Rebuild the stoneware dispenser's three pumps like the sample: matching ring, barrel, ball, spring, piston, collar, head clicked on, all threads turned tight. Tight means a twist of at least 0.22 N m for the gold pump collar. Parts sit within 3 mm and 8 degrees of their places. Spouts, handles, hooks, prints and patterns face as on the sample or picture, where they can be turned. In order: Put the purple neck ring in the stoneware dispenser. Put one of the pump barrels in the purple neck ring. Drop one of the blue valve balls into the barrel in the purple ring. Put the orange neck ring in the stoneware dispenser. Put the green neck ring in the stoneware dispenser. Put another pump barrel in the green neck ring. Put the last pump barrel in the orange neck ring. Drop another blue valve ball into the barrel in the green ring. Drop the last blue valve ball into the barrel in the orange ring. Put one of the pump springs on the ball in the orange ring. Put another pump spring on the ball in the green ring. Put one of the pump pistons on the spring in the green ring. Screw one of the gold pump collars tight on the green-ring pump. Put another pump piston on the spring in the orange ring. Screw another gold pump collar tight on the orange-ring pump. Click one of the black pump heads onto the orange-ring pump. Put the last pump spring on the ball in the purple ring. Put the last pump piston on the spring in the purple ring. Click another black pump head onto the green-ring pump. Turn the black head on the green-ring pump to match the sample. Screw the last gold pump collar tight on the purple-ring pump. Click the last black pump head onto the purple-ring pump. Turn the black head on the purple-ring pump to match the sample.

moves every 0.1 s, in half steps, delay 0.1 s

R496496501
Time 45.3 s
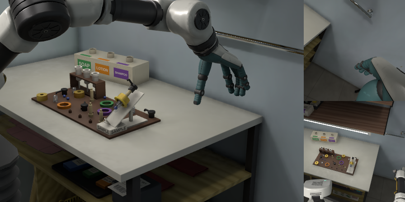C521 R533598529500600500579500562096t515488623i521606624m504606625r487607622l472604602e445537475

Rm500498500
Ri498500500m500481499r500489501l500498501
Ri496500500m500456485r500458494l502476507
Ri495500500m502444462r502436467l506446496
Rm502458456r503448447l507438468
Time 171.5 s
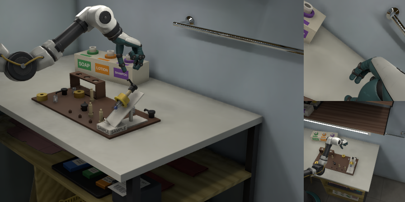C521 R476628685509599492582497558033t515523625i524571625m506571625r490540566l478539560e388615641

B500500466
B500500482
hold
hold
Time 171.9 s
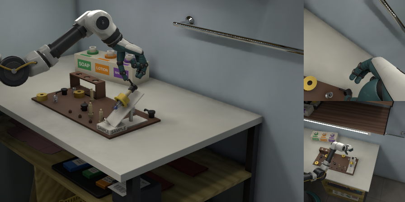C521 R479628660508599491588497547033t515523625i524571625m506571625r490540566l478539560e386615630

R497498500 B500500500
R497508500499494498500
R496522498496486498500
R494536499493474498500
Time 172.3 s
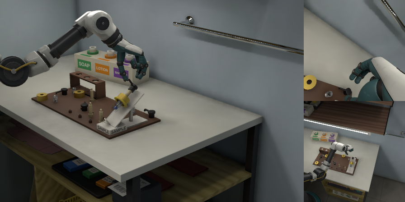C521 R479629660509599491588497547033t515523625i524571625m506571625r490540566l478539560e386615630

R496546501492466496500
R497548500491462494500
R497548500490460493500
R494550499491462494500
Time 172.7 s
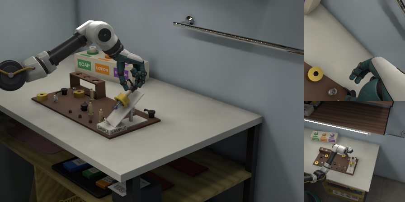C521 R479638660513598488576498565033t515523625i524571625m506571625r490540566l478539560e384618627

R493552500492466496500
R496544501495478496500
R498530501
R496516501
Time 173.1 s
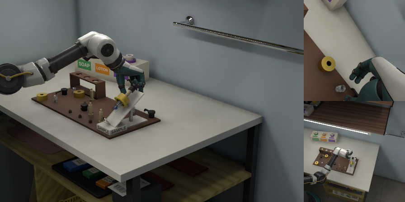C521 R479648659519597486560500580033t515523625i524571625m506571625r490540566l478539560e383620624

R496504501
hold
hold
hold
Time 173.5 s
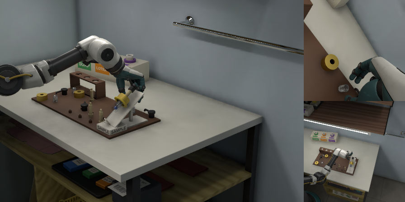C521 R479651659520597486559500581033t515523625i524571625m506571625r490540566l478539560e382620624

hold
R498494501
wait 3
R496502501t500506500i500495500m500495500
R496508501
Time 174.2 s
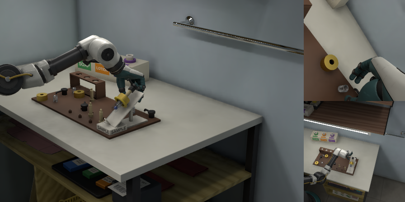C521 R479650660520597486559500581033t515523625i524571626m506571625r490540566l478539560e382620624

R496516501498500501500i500494500m500495500
R496520501t500505500i500494500m500495500
R496518501t500504500i500494500m500495500
R497514500t500504500i500494500m500495500
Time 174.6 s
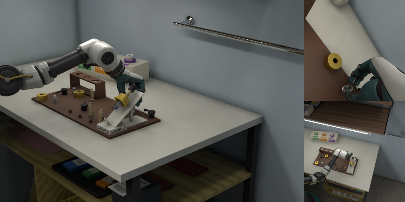C521 R479654660519597485559500581018t515530625i524563626m506564625r490540566l478539560e382621625

Rt500505500i500494500m500495500
Rt500505500i500494500m500495500
R497494500t500501500i500494500m500495500
Rt500504499i500498499m500498499
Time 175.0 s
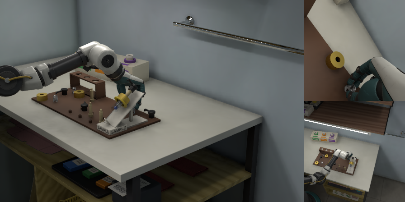C521 R479656660519597485559501581010t515533625i524557626m506559626r490540566l478539560e381621625

Rt501509497i499497498m500497498r500500498l501500498
R497494500t501515495i499496497m500497497r500500497
R497486500m500496498l501500497
R498472501i498493498m499494498r500500497l501500497
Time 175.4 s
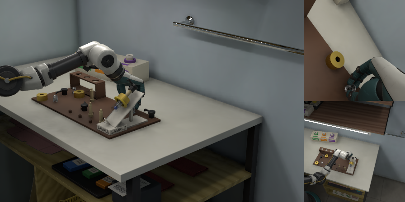C521 R479656660519597485559501581008t515535624i524557625m507559625r490540564l479539558e381621625

R499448506500502500500t502511497r500500497
R502430513500506500500m499493497r500500497l501500498
R510414530500514500500r500500497l500500498
R517408550500522500500
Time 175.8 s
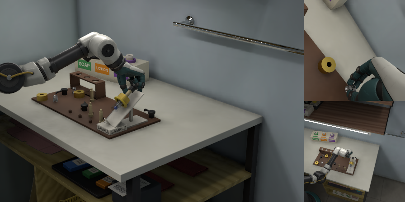C521 R479648660519597485561501580008t515535624i524557626m506558625r490540561l479539556e383619626

R522408561500526500500m500495498r500501497l500500498
R523410565500526500500
R522418556500522500500t501512496r500501498l500501498
R517428547500518500500
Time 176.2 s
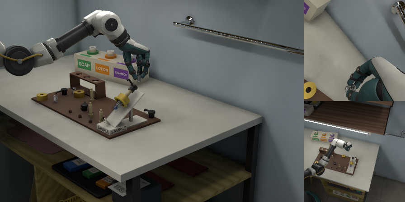C521 R484631671516597482572501569008t515534624i524557626m506558625r490540558l479540553e388609641

R511448532499512498500
R505466521499508498500r500501499l500501499
R501482512
hold
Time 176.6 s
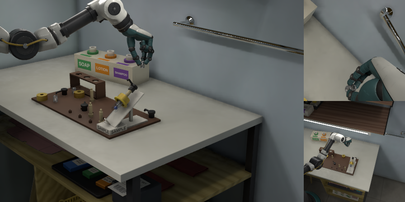C521 R487621678514597481579501562008t515535624i524557626m506558625r490541557l478541552e390598650

Rr499501499l500501499
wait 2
B500500504
B500500514
B500500530
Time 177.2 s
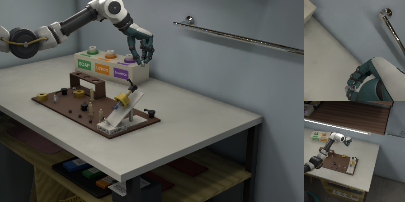C521 R487620679514597481579501562008t515535624i524557626m506558625r490542556l478542551e390597651

B500500545
B500500559
R496496501 B500500567
B500500574
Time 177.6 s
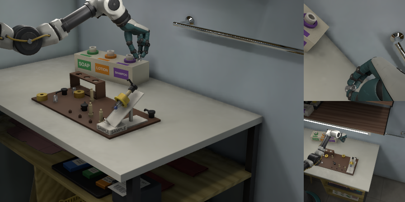C521 R484620698516597482573501569008t515535624i524557626m506558625r490542556l478542551e389597663

B500500575
B500500573
B500500567
B500500558
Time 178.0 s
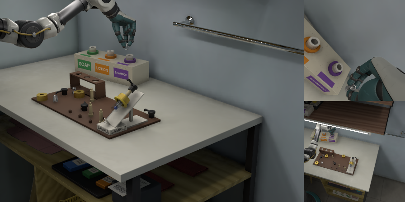C521 R467620743520597486555501584008t515535624i524557626m506558625r490542556l478542551e385597685

B500500545
B500500530
Rt500511497r500501500 B500500514
hold
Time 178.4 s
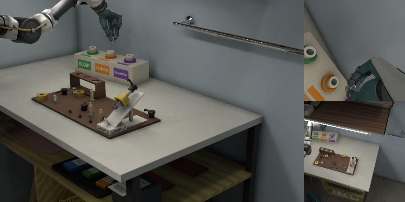C521 R453620768522597489543501590008t515535624i524557626m506558625r490542556l478542551e379597699

hold
R492500503502498499500 B500500501
R490506510502496499500
R488510514
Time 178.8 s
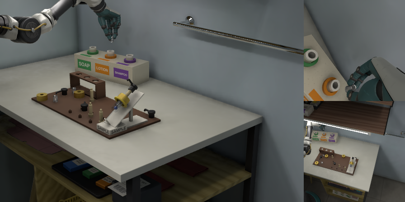C521 R453620768522597489542501591008t514534624i523556626m506558625r490543556l478542551e379597699

R490508510
R492502506
hold
hold
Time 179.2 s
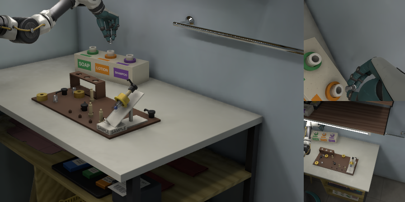C521 R451622771522597490541500591008t514534624i523556626m506558625r490543556l478542551e378598700

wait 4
R498496497
hold
hold
R498504497501500502500
R498512497504500502500
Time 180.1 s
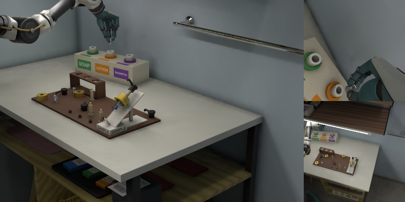C521 R451622771522597490541500591008t514534624i523556626m506558625r490543556l478542551e378598700

R498522494508500504500
R498526494509500506500
R498526494
R499522496504500502500
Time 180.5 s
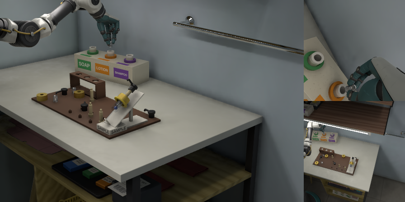C521 R451627771520598494541497591008t514534624i523556626m506558625r490543556l478542551e378601698

R499516498
R496514498
Rt502512496i499493497
R496506498
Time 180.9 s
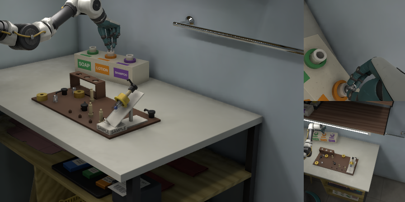C521 R451630771519598496541496591008t514534624i523556626m506558625r490543556l478542551e379603696

hold
hold
hold
hold
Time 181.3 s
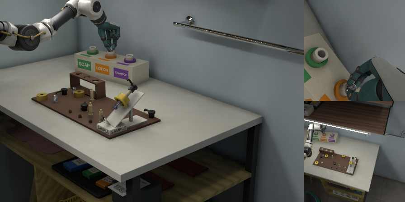C521 R451632771518598496541496591007t515535624i524556625m506558625r490543556l478542551e378604696

hold
hold
hold
Rt501507498i499495498m500496498
Rt500502500i500499500m500499500
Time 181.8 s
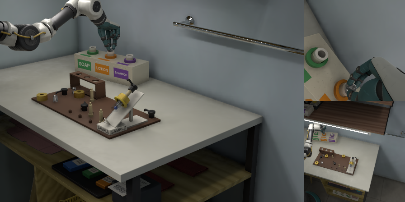C521 R451632771519598496541496591007t515535624i524556625m506558625r490543556l478542551e378604696

Rt500499500i500502500m500502500
Rt500497500i500504500m500504500
Rt500494500i500508500m500507500r500500501l500500501
Rt501488500i500515500m500513500r500498504l501498503
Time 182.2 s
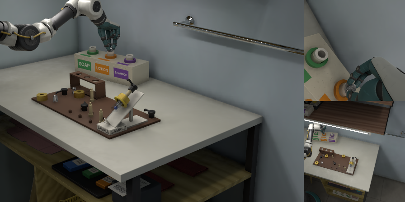C521 R451632771519598496541496591010t514533625i524558625m506560626r490543556l478542551e378604696

Rt501491500i499511500m500509500r500499503l501497504
Rr500498506l501499503
Rt500499500m501500500l500499502
Rr500500504l500500502
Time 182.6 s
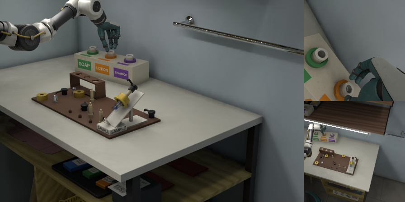C521 R451632771519598496541496591033t515523625i524571625m506571625r490541560l478540554e378604696

R497492500r500500502
R497482500r500500502l501500502
R494474495r500500502
R489474481r500500502l500500502
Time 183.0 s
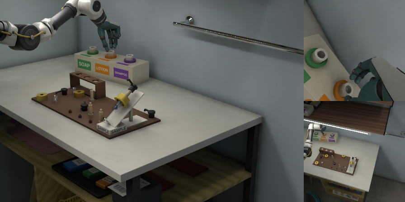C521 R451631771518598496541496591033t515523625i523571625m507571625r490541564l478540556e378603696

R478482464499502498500l500500502
R467490442498504497500
R456498423495508496500
R449502408495510496500
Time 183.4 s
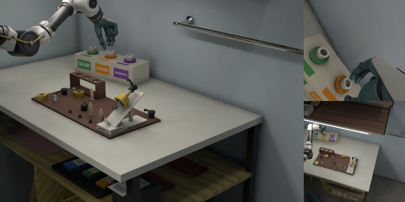C521 R449628766519598496541496591033t515523625i523571625m507571625r490541566l478539559e378610692

R445504402494512495500
R443506400492512493500
R445508402491512492500
R445512402491514492500
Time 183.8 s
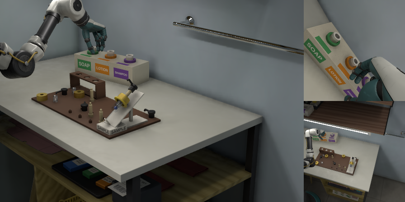C521 R438629746523597490548497588033t515523625i523571625m507571625r490541566l478539559e376626677

R445516402490516493500
R446520403491516494500
R446524403490514493500
R447528405491514492500
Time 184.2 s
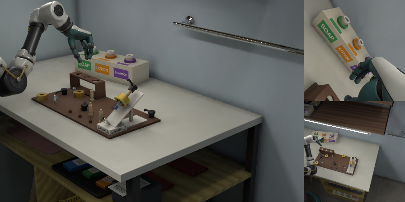C521 R428632726527595483556499583033t515523625i523571625m507571625r490541566l478539559e371636661

R447532405491514492500
R447534408492514493500
R448536409492514493500
R449536411492514493500
